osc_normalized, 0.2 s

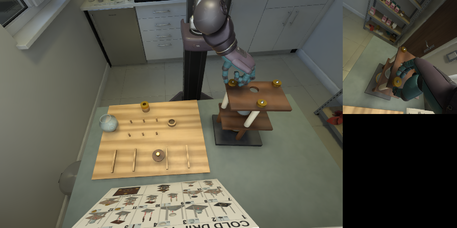R 565 24 283, 1 -1 -100, 23 97 -1, 32, tips 15 23 124, 24 70 125, 6 70 125, -10 40 66, -22 39 59. Base. Camera 957 -191 662, -58 -2 -82, 5 100 -5

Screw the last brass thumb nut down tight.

[0.000, -0.001, -0.009, 0.000, 0.005, 0.157, 0.33, 0.000, 0.000, 0.000, 0.000, 0.000, 0.000, 0.000, 0.000, 0.000, 0.000, 0.000, 0.000, 0.000, 0.000, 0.000, 0.000, 0.000, 0.000]
